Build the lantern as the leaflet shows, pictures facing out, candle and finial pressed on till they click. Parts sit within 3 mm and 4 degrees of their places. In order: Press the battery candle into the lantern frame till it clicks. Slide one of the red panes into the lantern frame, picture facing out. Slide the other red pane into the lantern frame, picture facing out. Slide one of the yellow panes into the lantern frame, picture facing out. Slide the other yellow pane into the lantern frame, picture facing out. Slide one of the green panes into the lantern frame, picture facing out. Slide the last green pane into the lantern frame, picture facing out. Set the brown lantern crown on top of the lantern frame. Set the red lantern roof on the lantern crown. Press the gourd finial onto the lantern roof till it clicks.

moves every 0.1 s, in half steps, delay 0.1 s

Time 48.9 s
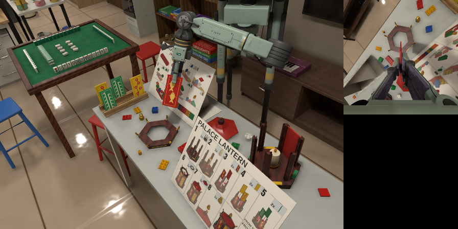C541 R495654487472593475521531593003e593627473

R596476415485528481500e590500524
R594476411485528481500e590488534
R594476411488528480500e581492535
R591478409492528481500e573486539
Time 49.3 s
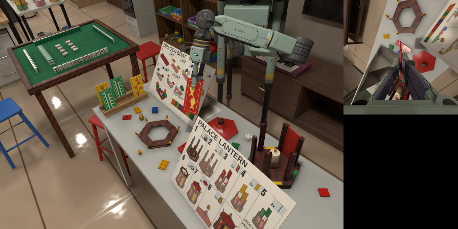C541 R516649468479593471544536582003e611627479

R587478408495528481500e557492531
R584476408500530480500e540492526
R580478407505530481500e529482525
R578478403506530482500e513482515
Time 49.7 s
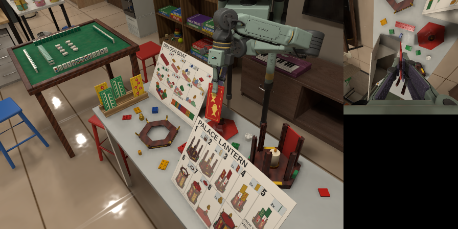C541 R534644448486596475565528570003e621624486

R575478404508530483500e494490501
R572480404512530484500
R570480403515530484500e463482486
R568480403515530484500e448476482
